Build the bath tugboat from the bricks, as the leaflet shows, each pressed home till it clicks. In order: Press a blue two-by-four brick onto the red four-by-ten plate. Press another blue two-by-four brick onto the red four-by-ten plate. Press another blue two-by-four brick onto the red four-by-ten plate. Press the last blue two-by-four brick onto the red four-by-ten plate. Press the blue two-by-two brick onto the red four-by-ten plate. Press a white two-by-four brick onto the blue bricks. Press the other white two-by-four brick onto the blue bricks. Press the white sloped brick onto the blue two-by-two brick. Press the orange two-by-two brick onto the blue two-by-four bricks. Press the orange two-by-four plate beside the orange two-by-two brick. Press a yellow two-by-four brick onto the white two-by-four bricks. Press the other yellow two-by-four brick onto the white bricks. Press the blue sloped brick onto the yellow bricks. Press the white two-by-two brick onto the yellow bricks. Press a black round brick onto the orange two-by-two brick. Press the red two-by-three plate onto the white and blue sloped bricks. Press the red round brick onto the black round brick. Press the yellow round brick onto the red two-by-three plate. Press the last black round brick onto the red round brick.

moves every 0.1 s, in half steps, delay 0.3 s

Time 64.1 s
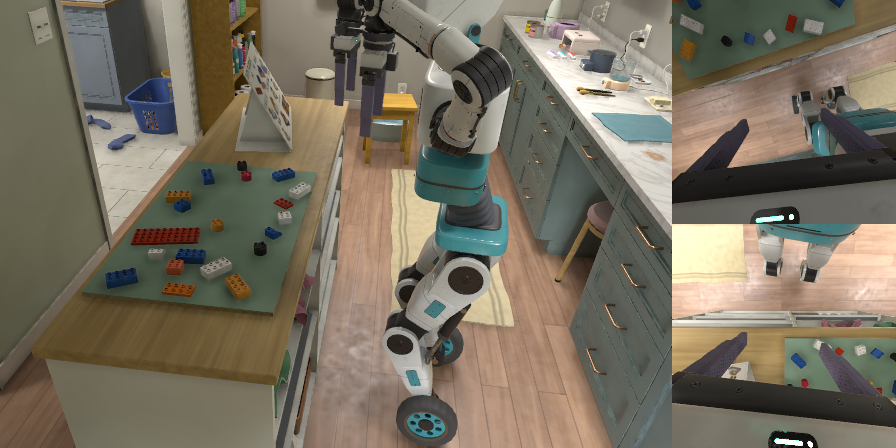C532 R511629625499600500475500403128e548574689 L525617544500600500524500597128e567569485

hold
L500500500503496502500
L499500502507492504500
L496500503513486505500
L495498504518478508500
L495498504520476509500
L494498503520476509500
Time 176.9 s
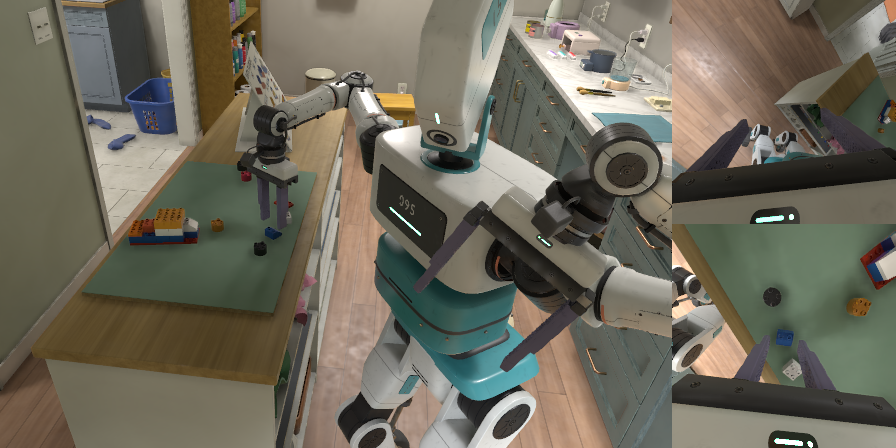C532 R468681535500600500424500565049e517613592 L545615376457590507426461555128e633596352

R498536499
R500536500
R499524502
R500510500
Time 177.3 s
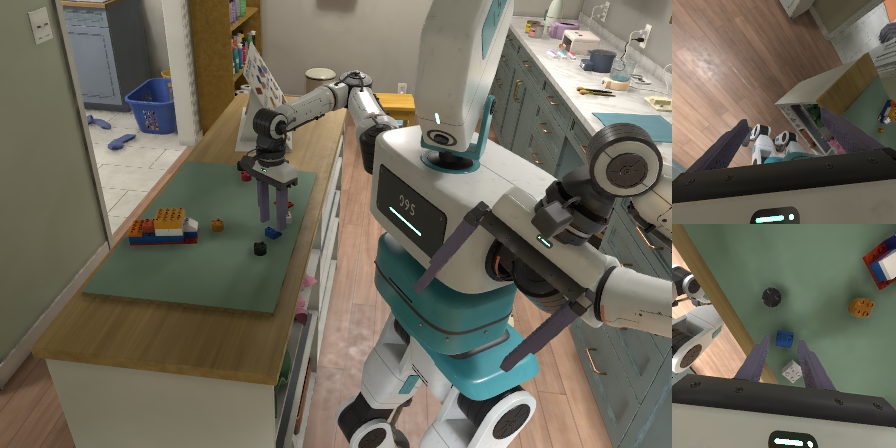C532 R468684534500600500424500565049e516612592 L545615376457590507426461555128e633596352

hold
R500500500
R500500500500500500474
hold
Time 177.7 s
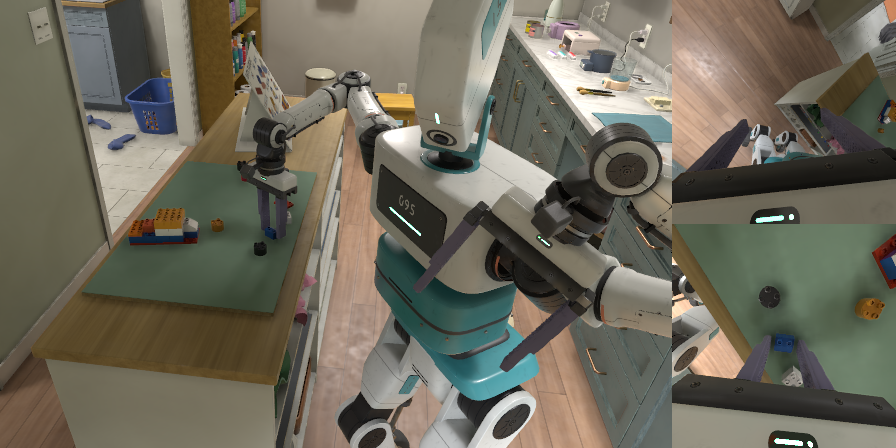C532 R468688535500600500424500565046e516612591 L545615376457590507426461555128e633596352

R500500500
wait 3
R500480500
R496460500500502500500
R476444498500510500500
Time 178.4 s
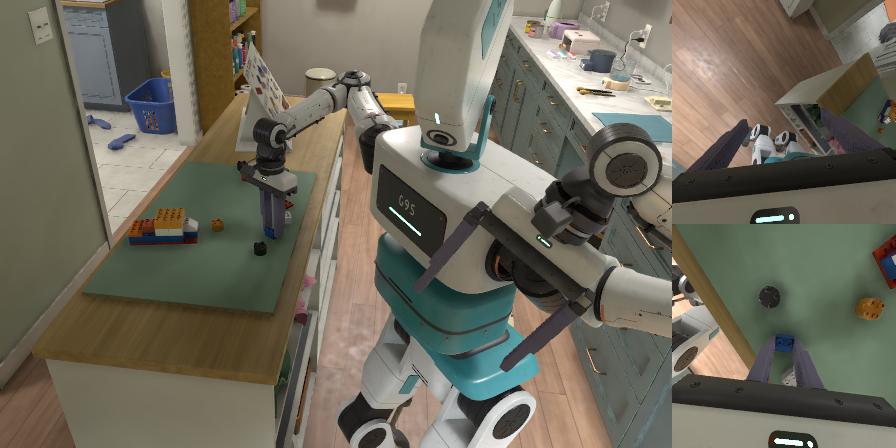C532 R468688535500600500424500565030e516612591 L545615376457590507426461555128e633596352

R450434495500520500500
R427444491500528500500
R412458489502532501500
R405470490502534501500
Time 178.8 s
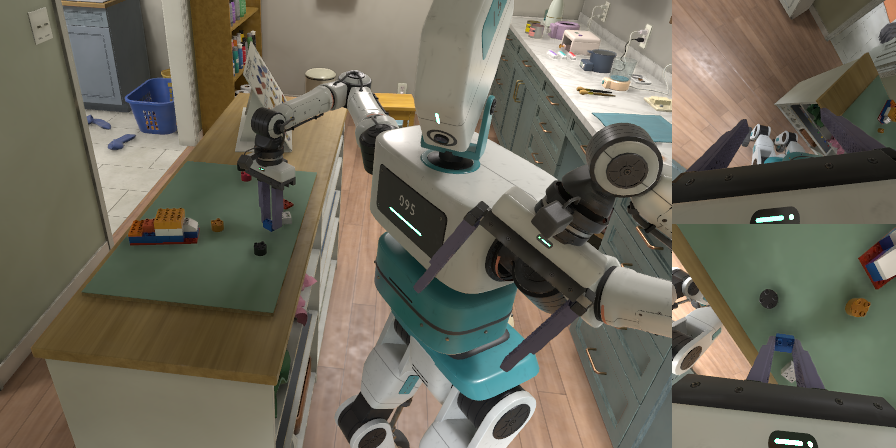C532 R466680534500600500426500568030e515612591 L545615376457590507426461555128e633596352

R402478491502534501500
R400484490502534501500
R400486490502534501500
R400486490501534503500e430512449
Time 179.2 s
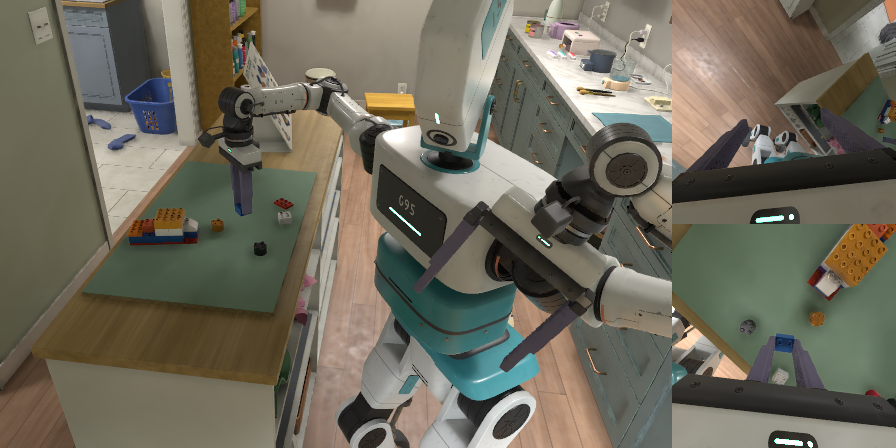C532 R450670533500600500441500581030e498616586 L545615376457590507426461555128e633596352

R402490491501534503500e435506448
R415498491501530503500e445504451
R432508494503524504500e460500461
R454516497503516504500e479500477
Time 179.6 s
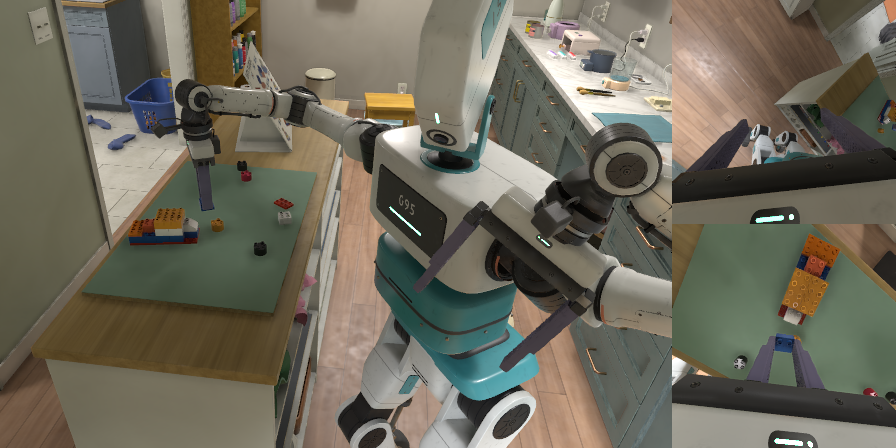C532 R426666530501600500468501595030e481620575 L545615376457590507426461555128e633596351

R475518500501510503500e493502492
R490514501e499508497
Re498504499
hold
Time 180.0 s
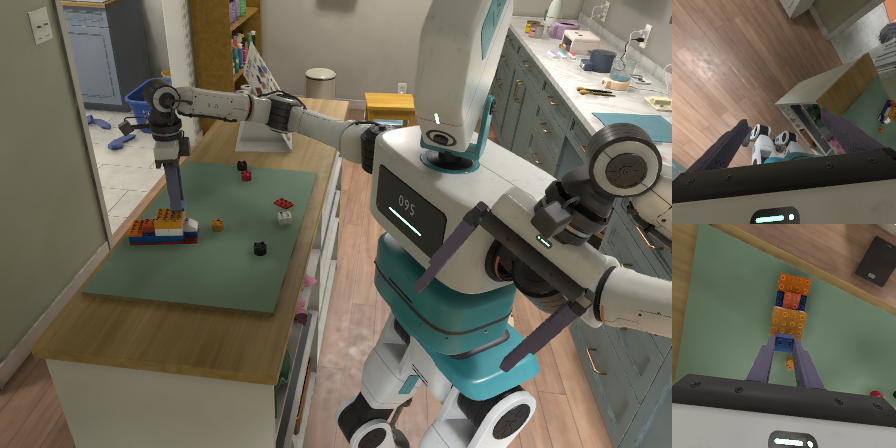C532 R411667528501600500486500599030e471621566 L545615376457590507426461555128e633596352

hold
R500506500
R500510500
R500510500
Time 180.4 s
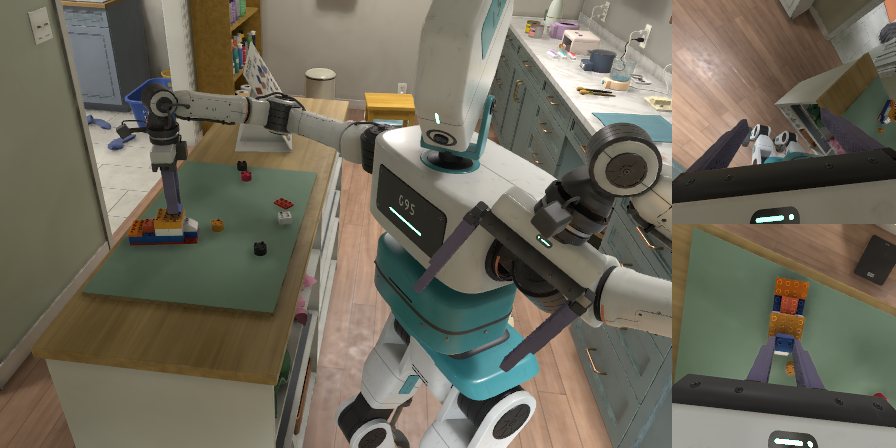C532 R409669528500600500488500599030e471622566 L545615376457590507426461555128e633596352

R500510500
R500512500
R500516500
R500520500
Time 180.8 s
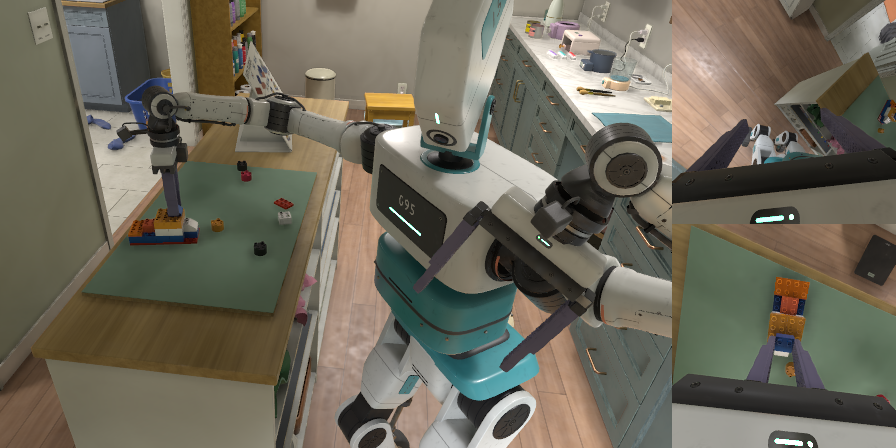C532 R409671528500600500488500599030e471622566 L545615376457590507426461555128e633596352

R500524500
hold
hold
hold
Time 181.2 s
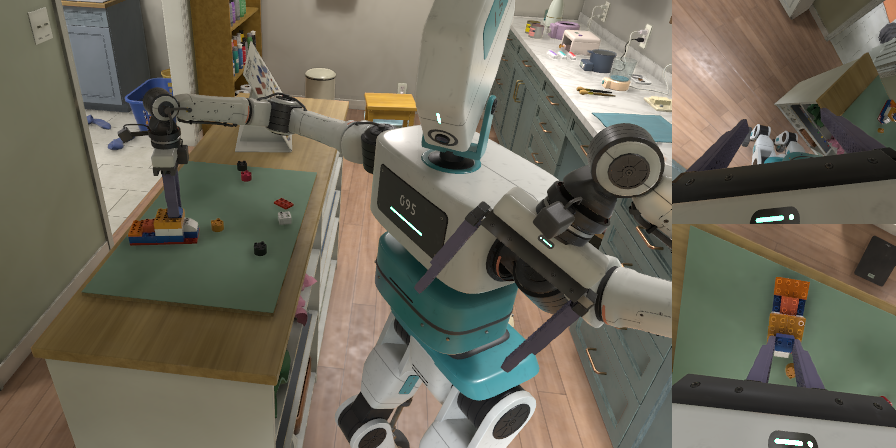C532 R409672528499600500488500599030e472622566 L545615376457590507426461555128e633596351

R500510500
R500502500501500498511
R500500500
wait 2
R500496500
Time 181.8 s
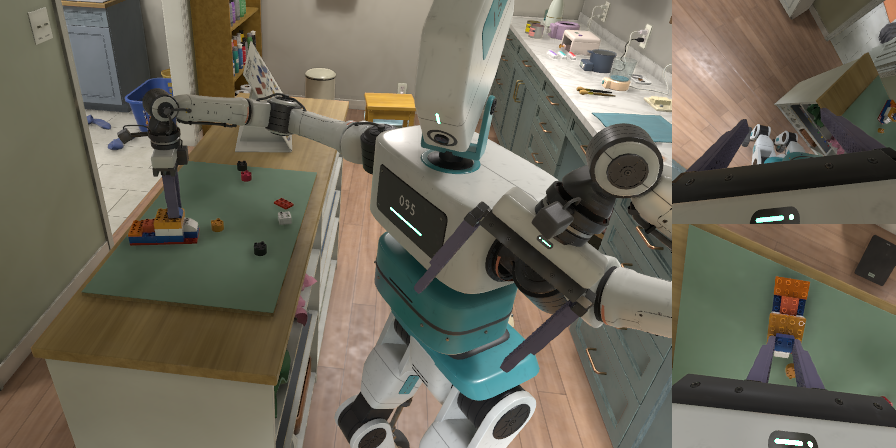C532 R409672528500600500488500599030e472622566 L545615376457590507426461555128e633596351

R500480500
R504464500500500500508
R523458508
R546462517500498500500
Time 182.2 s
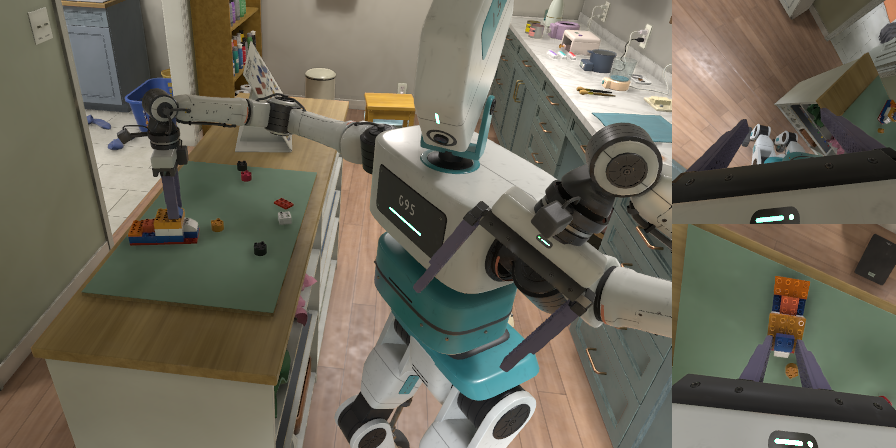C532 R409672528500600500488500599041e471622566 L545615376457590507426461555128e633596352

R569486525
R585512532500496500500
R591526535498494499500
R592526533499494497500
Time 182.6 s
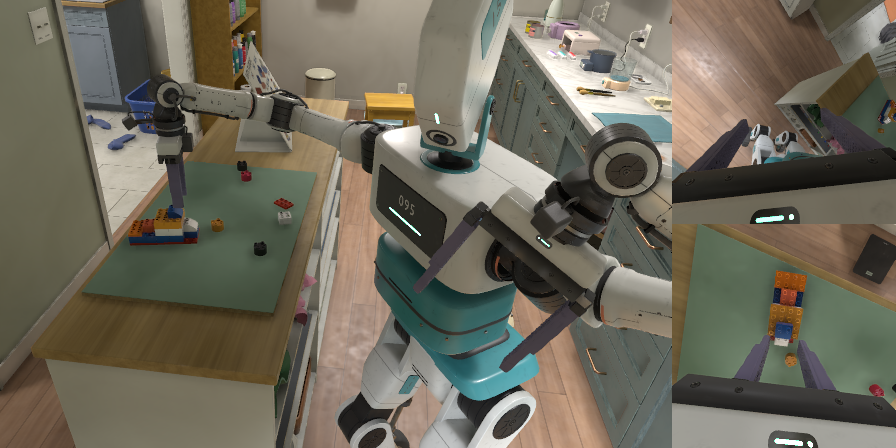C532 R413664530500600500488500599049e474620569 L545615376457590507426461555128e633596352

R592526533499494497500
R592526533
R592526533499496497500e594484537
R590526532499494497500
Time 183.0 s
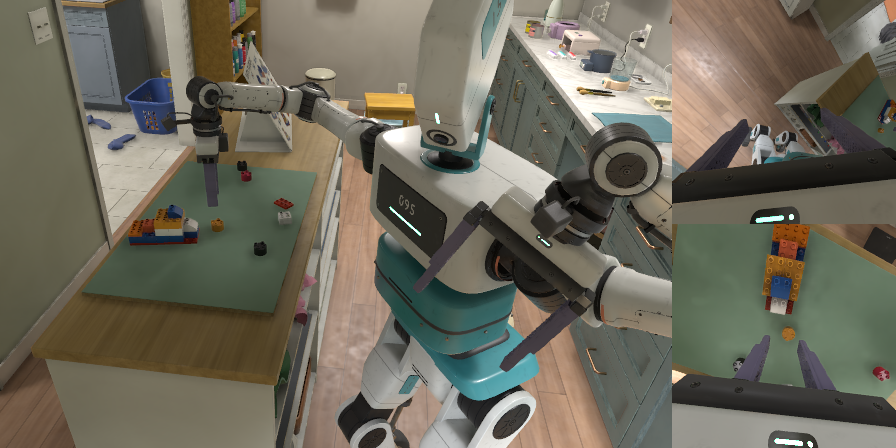C532 R431667537499600500484500599049e491618583 L545615376457590507426461555128e633596352

R588526531498494499500
R586524530500494500500
R575522526
R559522522501498498500e572494502
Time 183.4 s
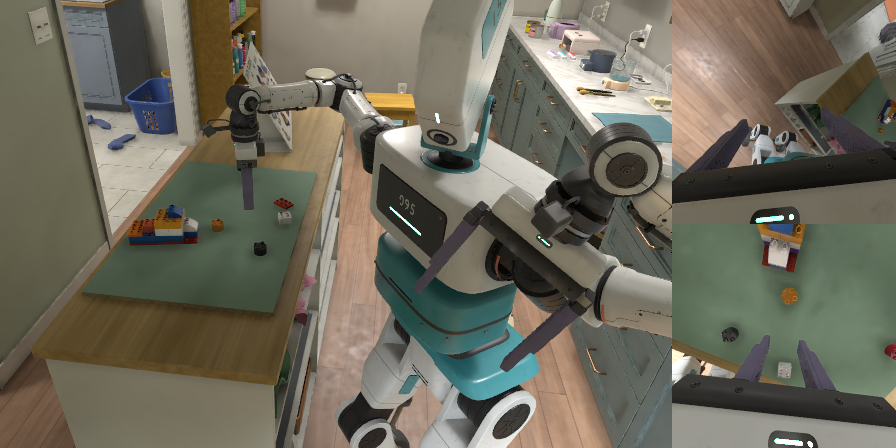C532 R454673545500600500480500598049e513614591 L545615376457590507426461555128e633596351

R540520515499498497500e548502500
R523516508
R511510504
hold
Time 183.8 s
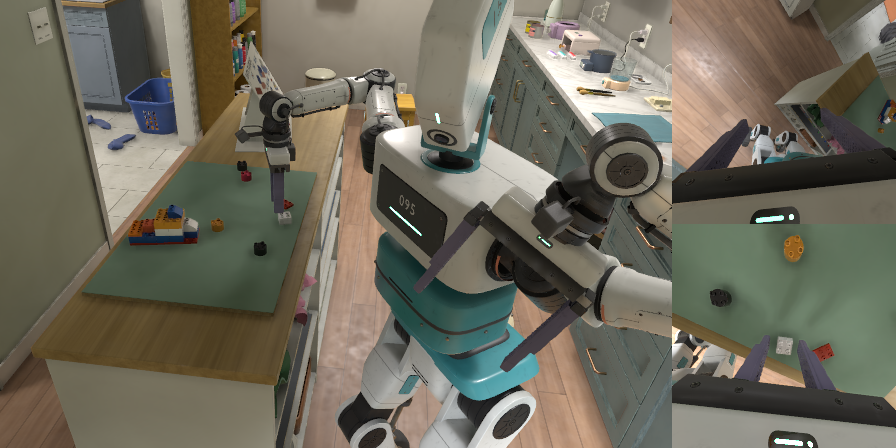C532 R471678551499600500477499597049e533611593 L545615376457590507426461555128e633596352

hold
hold
R499520502500500500497
R499538502
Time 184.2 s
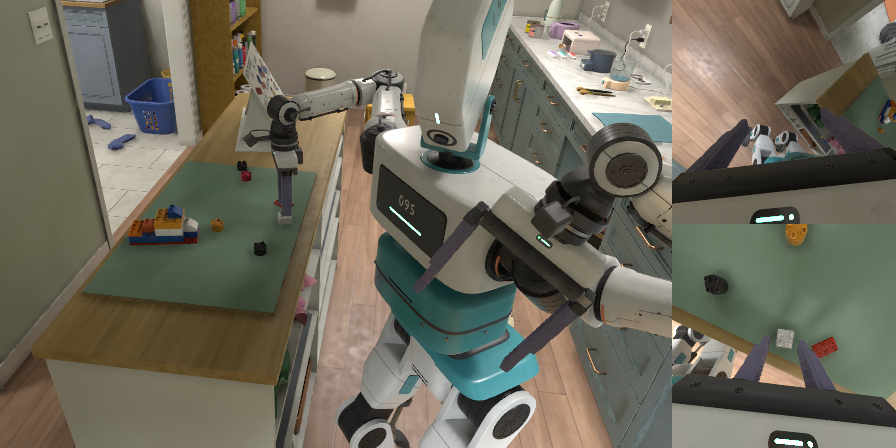C532 R474681552500600500476500597049e537611592 L545615376457590507426461555128e633596352

R499536502
R497524501
R498512499
hold
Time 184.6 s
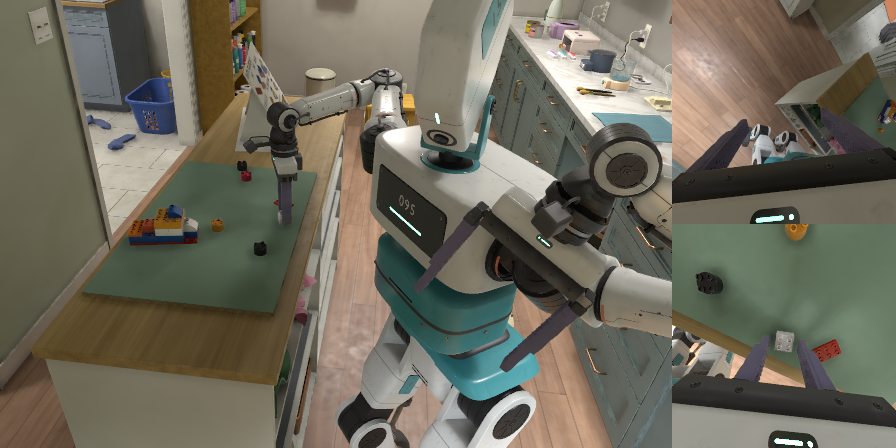C532 R474686552501600500476500597049e536610592 L545615376457590507426461555128e633596351

hold
R500500500502500501474
hold
hold
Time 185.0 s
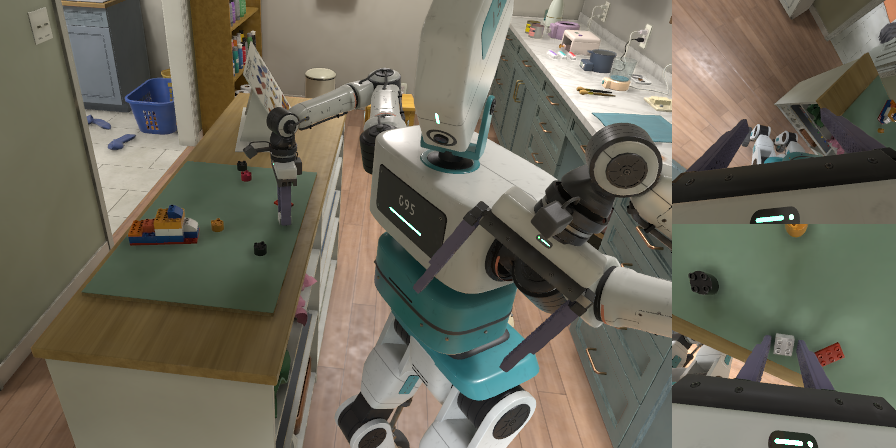C532 R474688552500600500476500597046e536610592 L545615376457590507426461555128e633596351

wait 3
R500480500
R497460498
R479442493e477512503
R458434485498502499500
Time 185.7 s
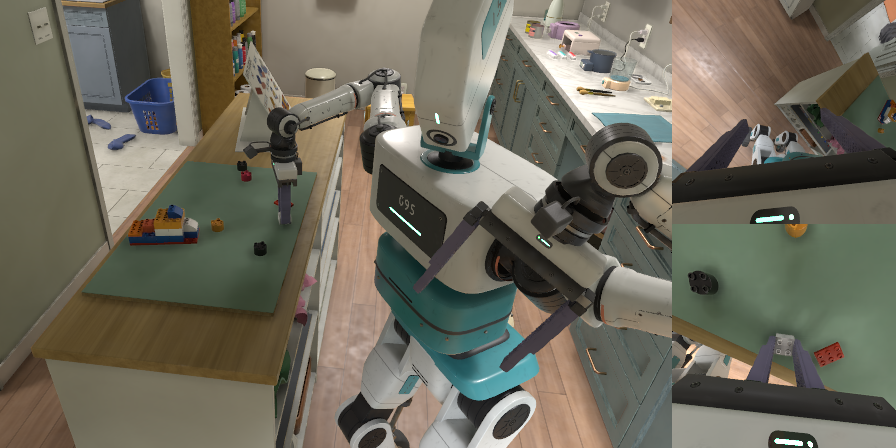C532 R474688552500600501476499597030e536610592 L545615376457590507426461555128e633596351

R436440480
R421452474501504498500
R413464472502506501500
R409472470
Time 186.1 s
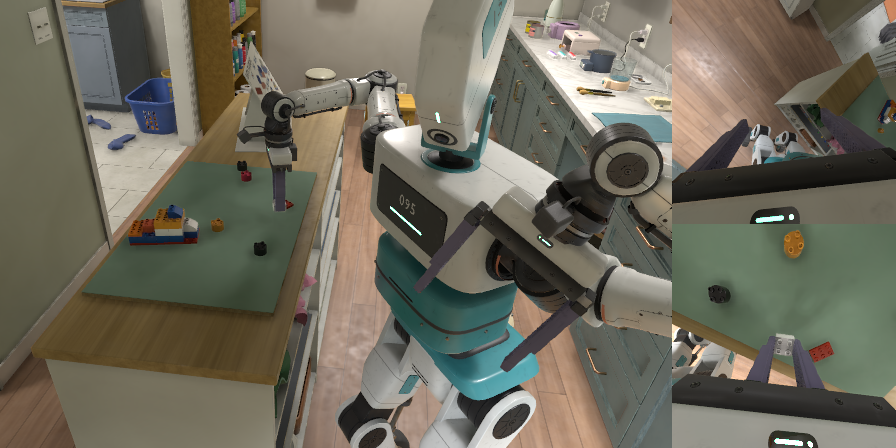C532 R470678551499600500477500597030e531612593 L545615376457590507426461555128e633596351

R409476470500504500500
R407478469500504500500
R407480469501504503500
R409480470501504503500
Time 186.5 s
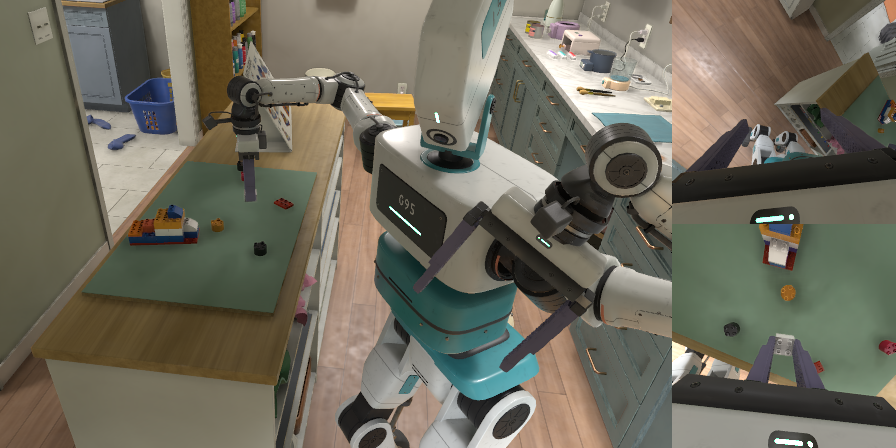C532 R450667544500600500480500598030e508614590 L545615376457590507426461555128e633596351

R407478469501504503500
R407480469501504503500
R407488470502504501500
R410496472501504503500e435498431
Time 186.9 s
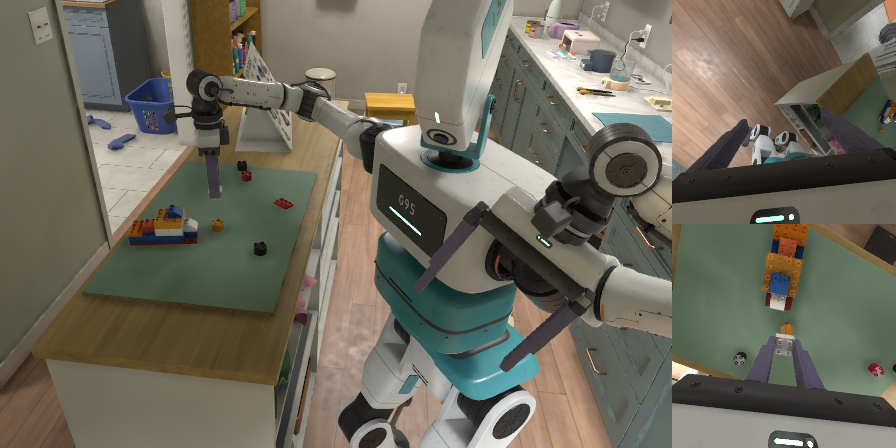C532 R430663537501600500483501599030e487619580 L545615376457590507426461555128e633596351

R424510476503504504500e453496444
R441522483e470498460
R464526491501502503500
R483524497
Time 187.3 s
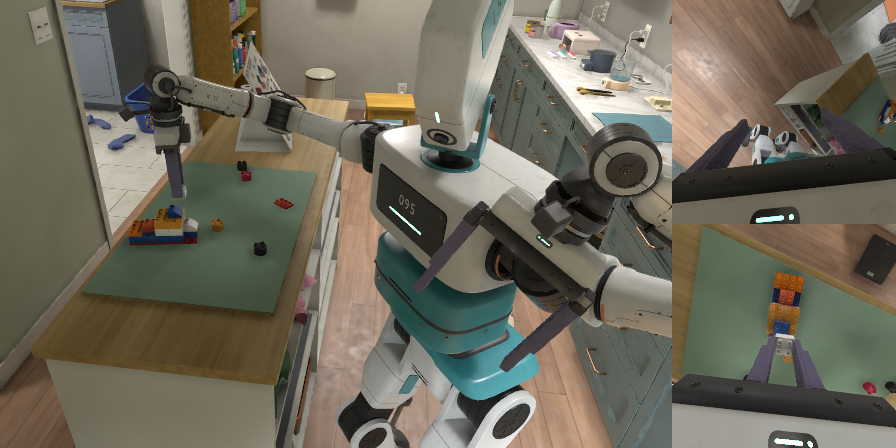C532 R410660530502600499487501599030e470621564 L545615376457590507426461555128e633596351

R496516500
hold
hold
R500510500
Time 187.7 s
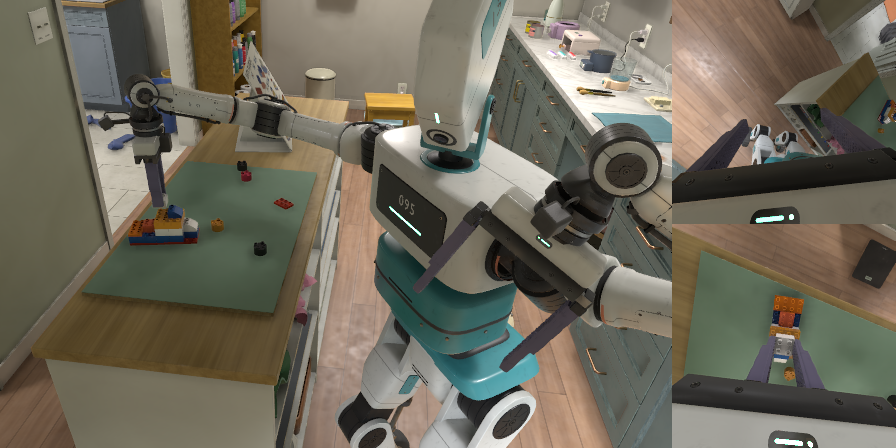C532 R401665527501600500488500599030e465621558 L545615376457590507426461555128e633596351

R502520501
R502522501
R502518501
R502516501
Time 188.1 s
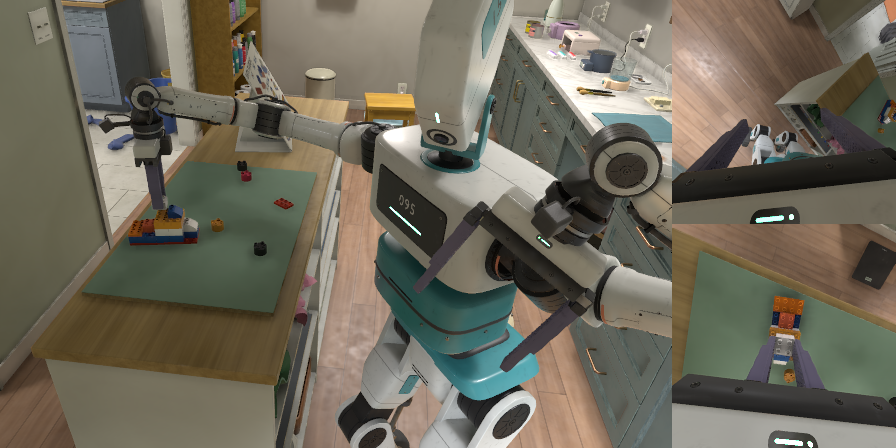C532 R401666527500600500488500599030e465622558 L545615376457590507426461555128e633596351

R500514500
R500514500
R500516500
R500520500
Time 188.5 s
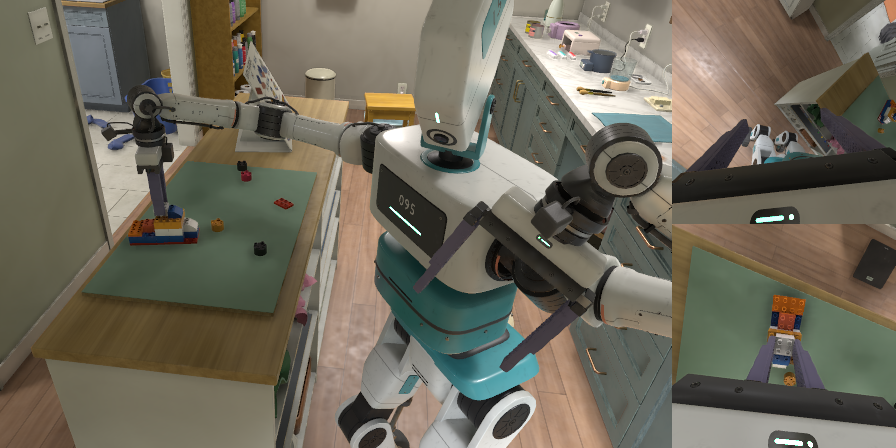C532 R401670528500600500488500599030e466623559 L545615376457590507426461555128e633596351

R500522500
R500518500
hold
hold
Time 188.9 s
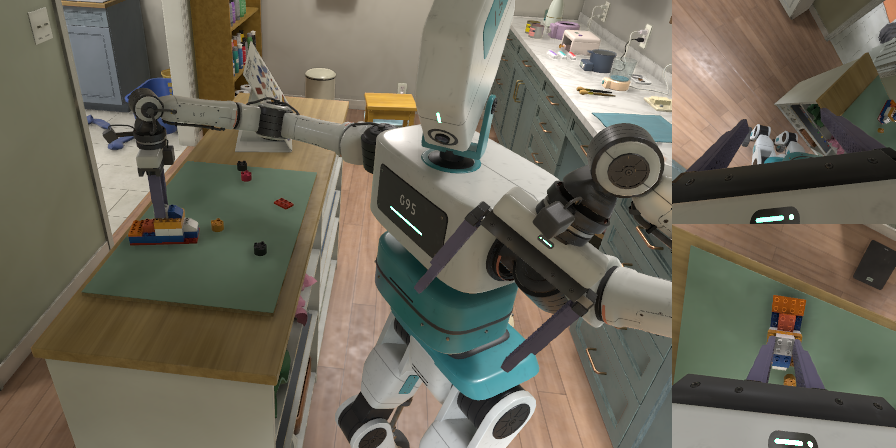C532 R401672528499600500488500599030e467624560 L545615376457590507426461555128e633596351

R500510500
R500502500500502500511
R500500500
R500500500500500500500
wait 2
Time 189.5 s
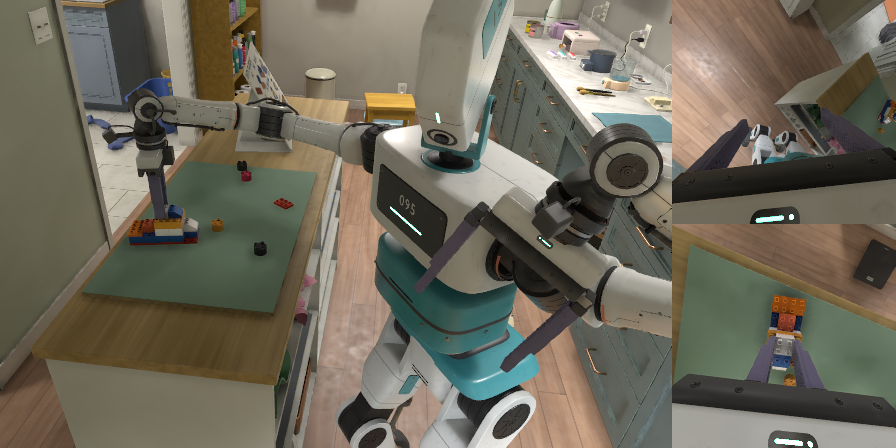C532 R401672528500600500489500599030e467624560 L545615376457590507426461555128e633596351

hold
R500496500
R500480500
R501458503500500500508
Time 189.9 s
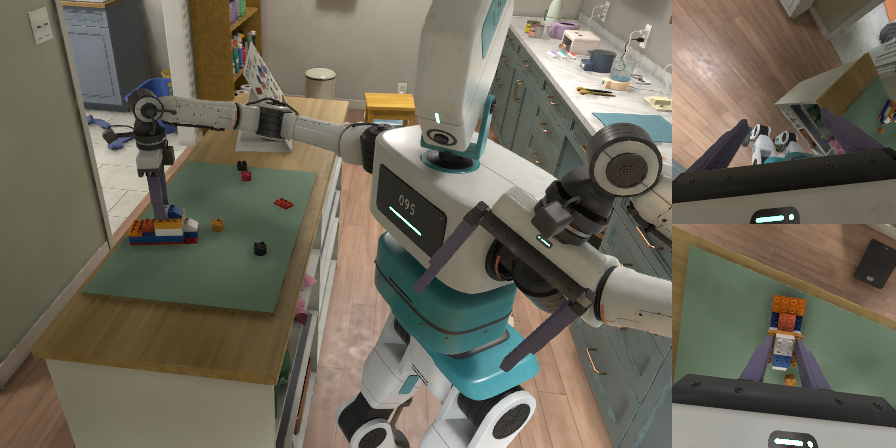C532 R401672528500600500489500599041e467624560 L545615376457590507426461555128e633596351

R506442515
R511438534
R520466562
R530500586500498500500
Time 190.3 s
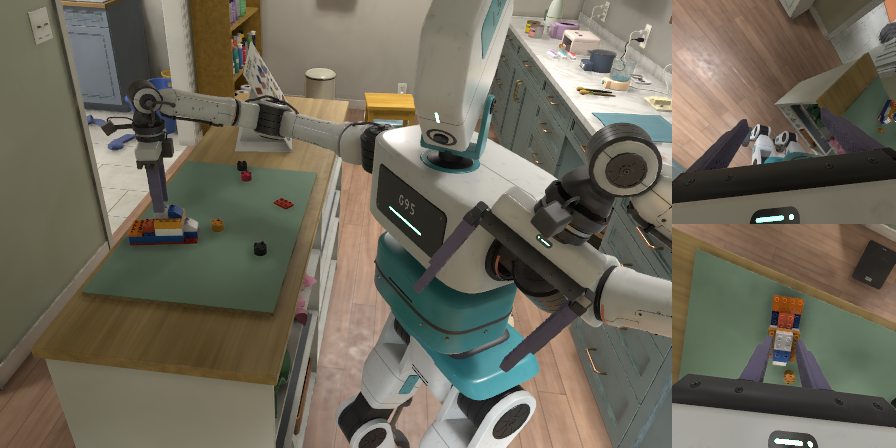C532 R402666528500600500489500599041e466622559 L545615376457590507426461555128e633596351

R533516597500496500500
R533520597
R532522594499498497500
R531520596501496498500
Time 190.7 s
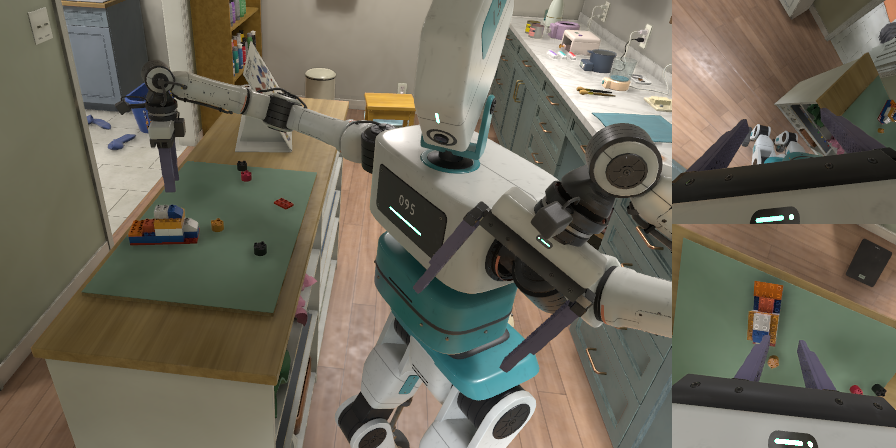C532 R407661543499600500488500599049e471620566 L545615376457590507426461555128e633596351

R531520596500496500500
R531522596
R531522596500498500500
R531520596
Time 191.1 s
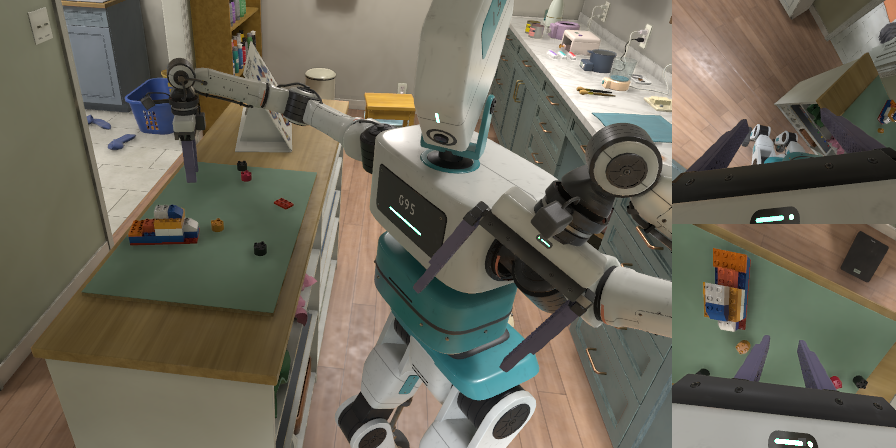C532 R413665562500600500485500599049e483619577 L545615376457590507426461555128e633596351

R531520596500498500500
R532520594
R531522596502496501500
R531522596
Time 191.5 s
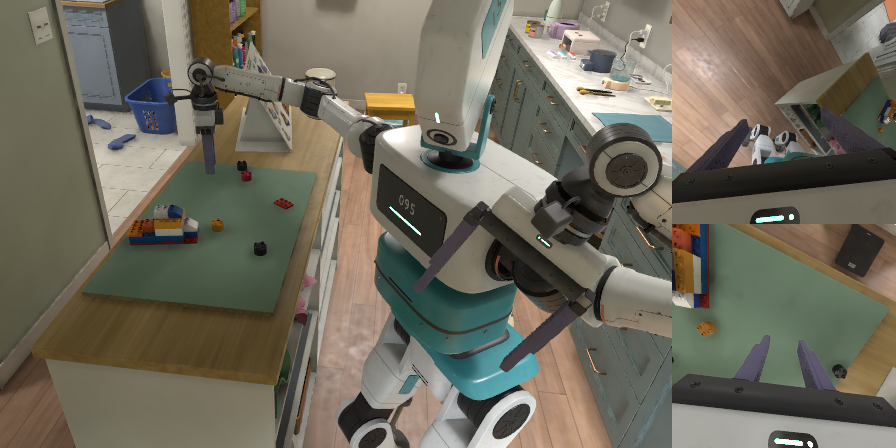C532 R420669583500600500484500599049e493617584 L545615376457590507426461555128e633596351

R532520594502498501500e514504508
R531520591
R526518581500498500500
R520518566
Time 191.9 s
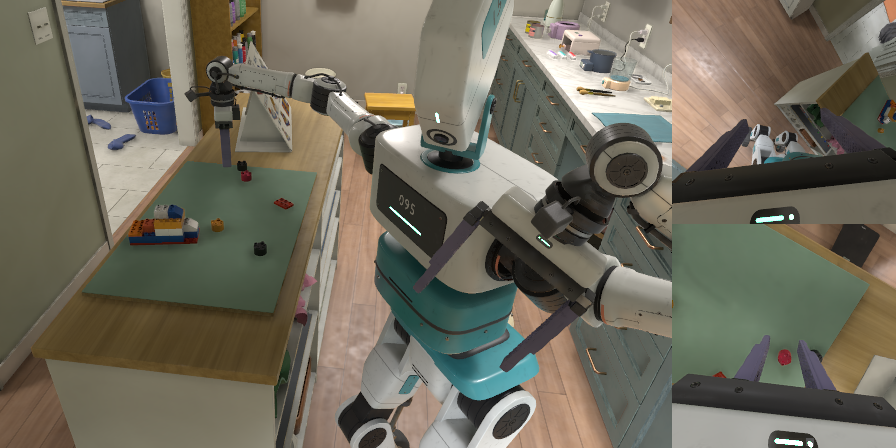C532 R428675607500600500481500598049e499615587 L545615376457590507426461555128e633596351

R514518545503498499500
R509518528
R504510514
hold
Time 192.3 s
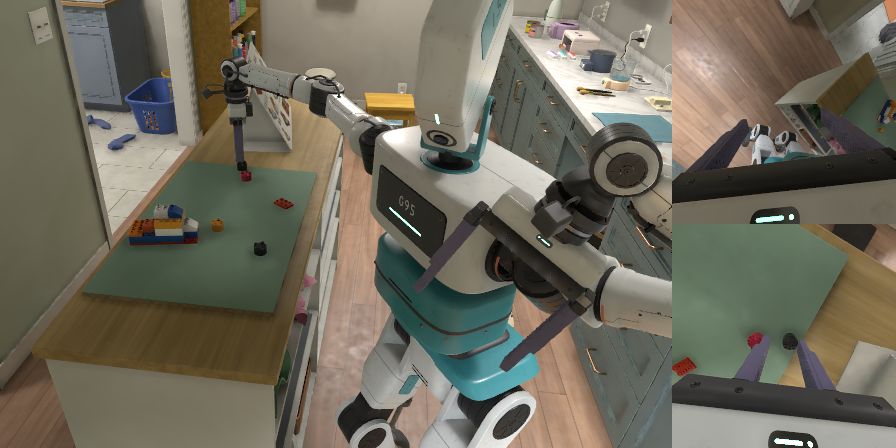C532 R434679624500600499480501598049e498617586 L545615376457590507426461555128e633596352

hold
R498520499500502500497
R498538499
R500536500
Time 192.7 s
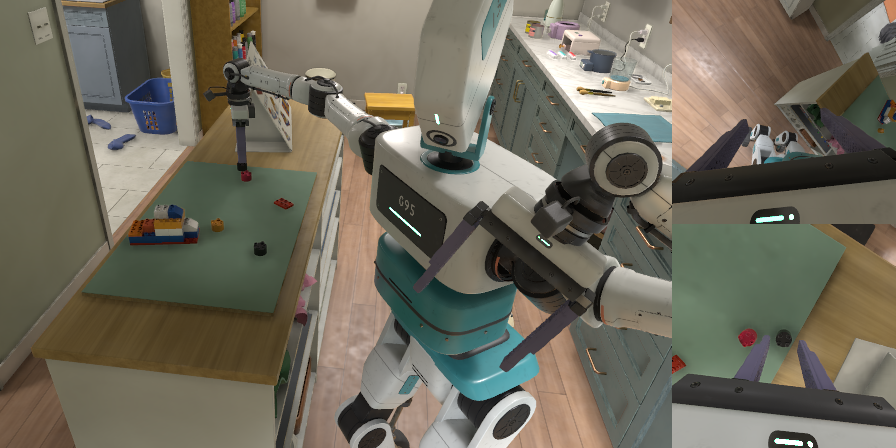C532 R435681626500600500479500598049e498617586 L545615376457590507426461555128e633596352

R500522500
R500510500
hold
hold
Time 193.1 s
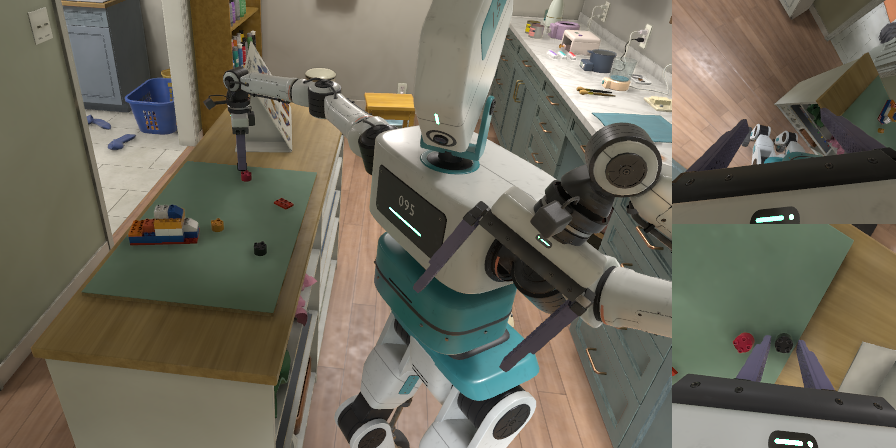C532 R434687626501600500480500598046e498617586 L545615376457590507426461555128e633596352

R500500500500500500474
hold
hold
hold
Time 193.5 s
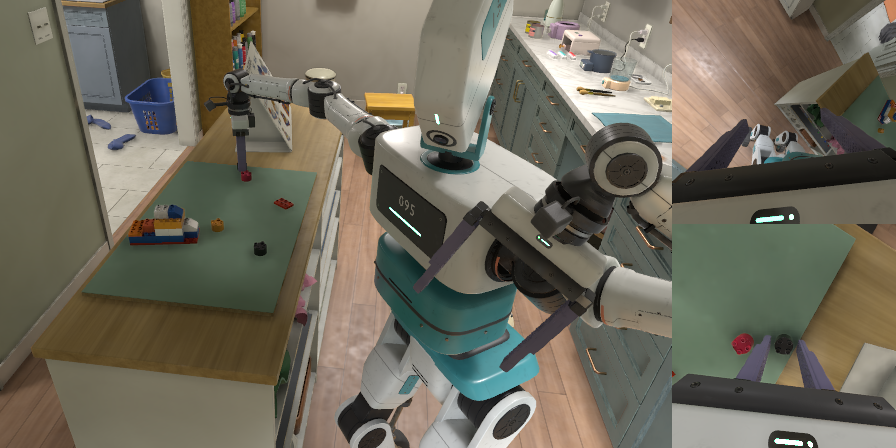C532 R434688626500600500480500598046e498617586 L545615376457590507426461555128e633596352

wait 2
R500480500
R498458495
R490440474
R478434449500502500500
R471446429
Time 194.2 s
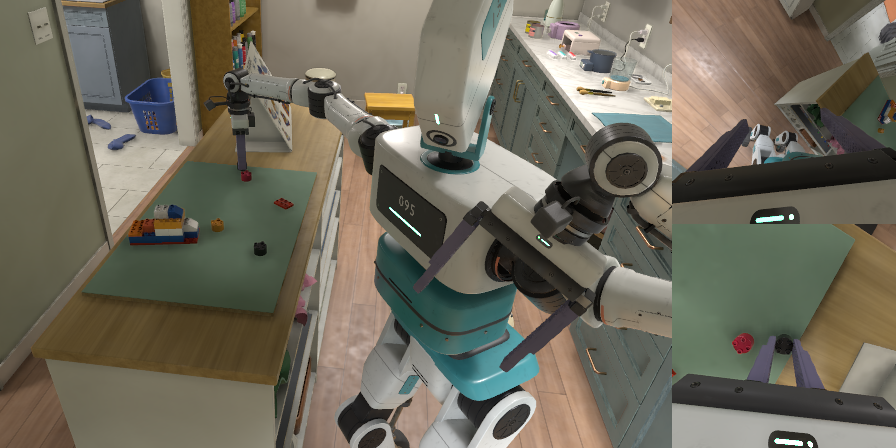C532 R434686626500600500480500598030e498617586 L545615376457590507426461555128e633596352

R466464414
R461476407498502499500
R462484405
R462486405500502500500
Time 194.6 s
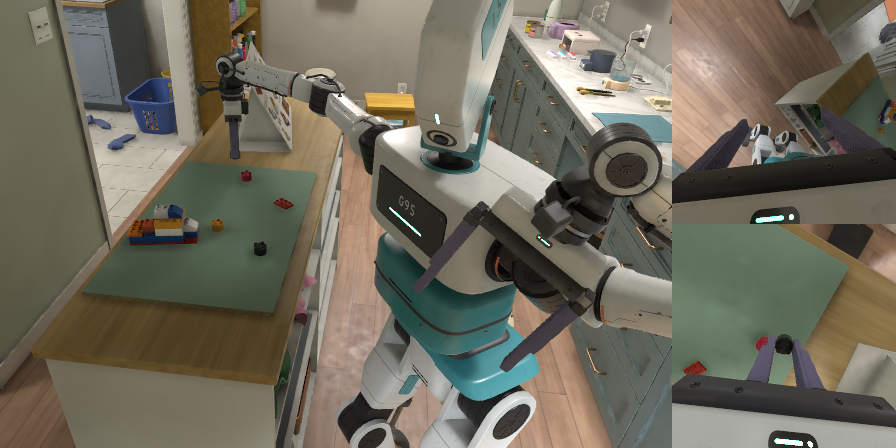C532 R430673616500600501481499598029e499616586 L545615376457590507426461555128e633596352

R460488404
R462488405498502499500
R462488405
R460488404498502499500
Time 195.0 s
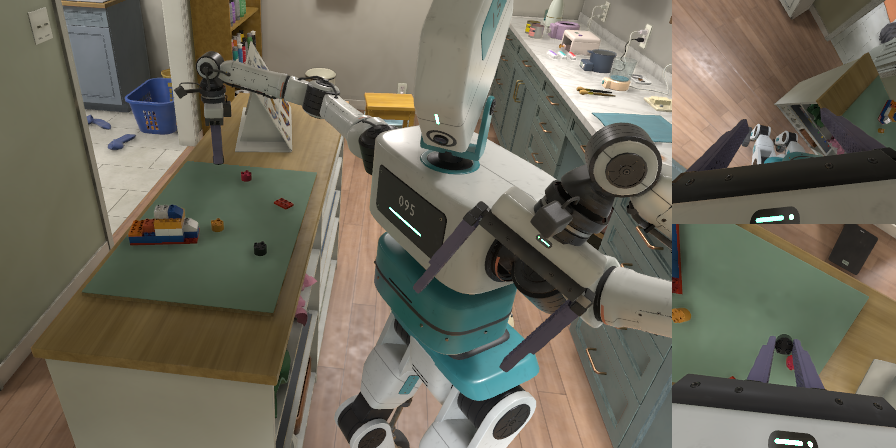C532 R423669598500600501482499598029e494617584 L545615376457590506426461555128e633596352

R462488405500504500500e451506468
R462488405e453502465
R461488407e450500458
R461490407
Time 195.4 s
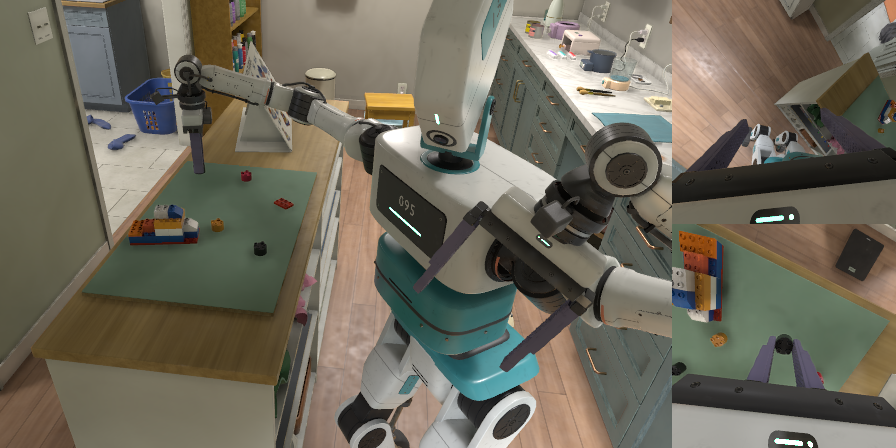C532 R413666574501600500484500599029e484620578 L545615376457590506426461555128e633596352

R462488405499502502500
R461490407499504502500
R461492409
R465500419500502500500
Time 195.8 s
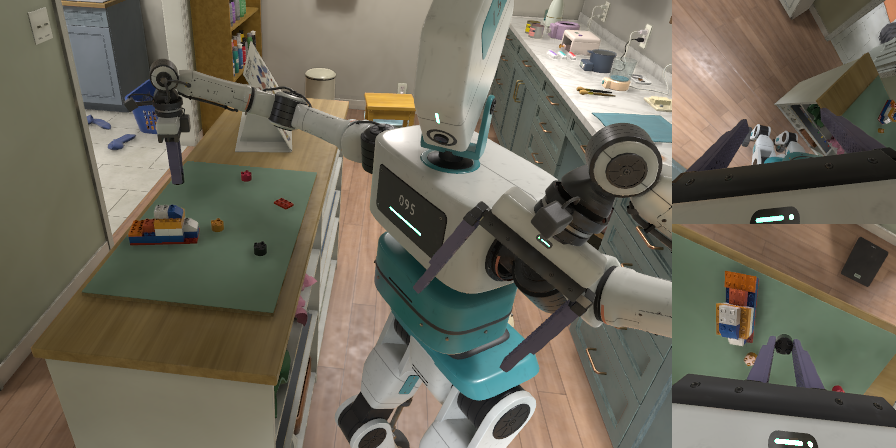C532 R404663553500600500486500599029e473620568 L545615376457590507426461555128e633596351

R473508434
R482516458
R489522478
R496516491
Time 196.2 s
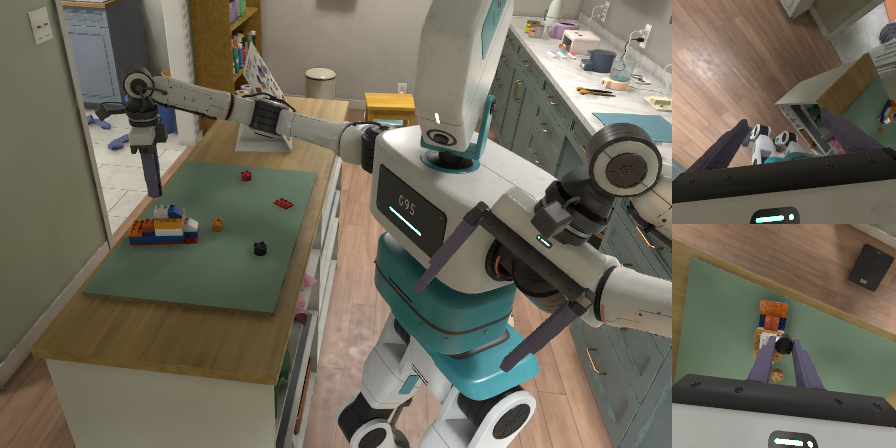C532 R397662535500600500487500599029e463620555 L545615376457590507426461555128e633596351

hold
hold
hold
R502514501
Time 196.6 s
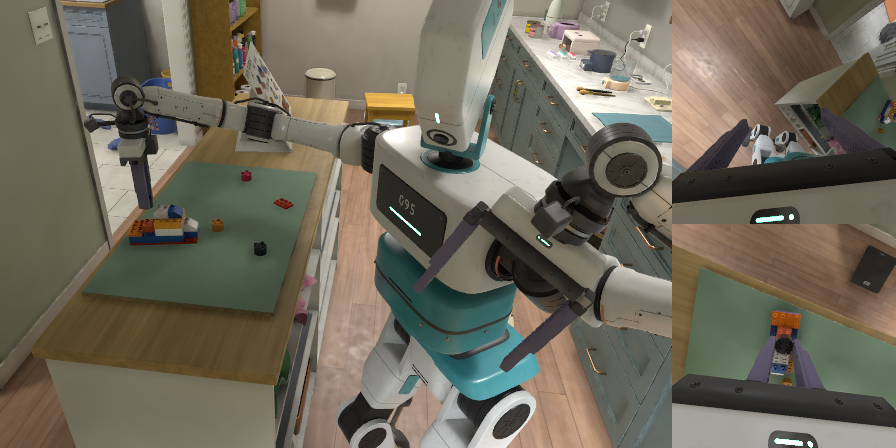C532 R393666527500600500488500599029e461621550 L545615376457590507426461555128e633596351

R502528501
R502534501
R502532501
R502526501
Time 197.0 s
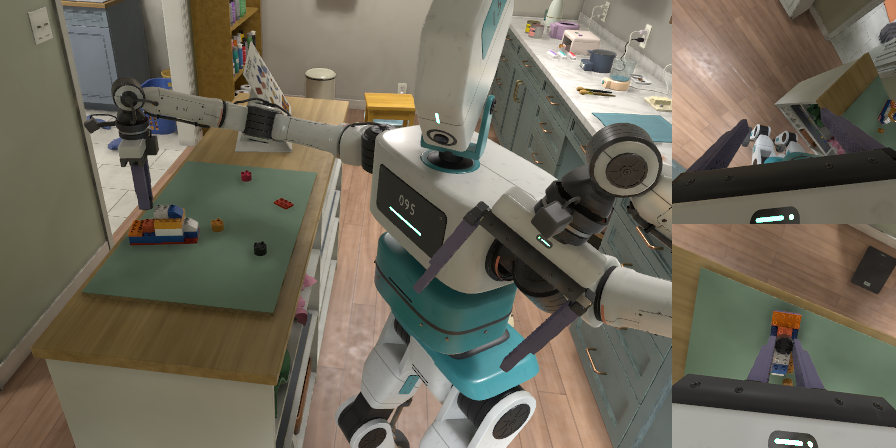C532 R393667527500600500488500599029e461621551 L545615376457590507426461555128e633596351

R502520501
R502516501
R501514498
R501514498
